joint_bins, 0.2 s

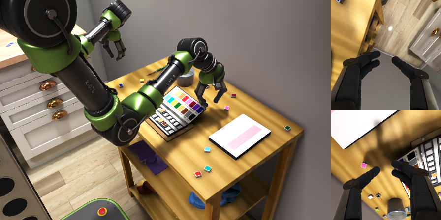R joints -11 12 95 -22 -74 -146, 591 -158 73, -1 0 -100, -92 40 1, 25, tips 0 -21 145, 12 21 146, -12 20 147. L joints 12 12 95 -42 -108 -94, 501 381 67, 0 0 -100, -35 94 1, 25, tips 0 22 145, 12 -20 146, -12 -20 146. Torso joints 697. Base. Camera -32 -770 771, 43 63 -65, 79 -61 -6

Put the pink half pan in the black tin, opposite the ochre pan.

133 144 95 121 139 144 50 128 128 128 128 128 128 128 128 128 128 128 128 128 128 128 50 128 128 128 128 128 128 128 128 128 128 128 128 128
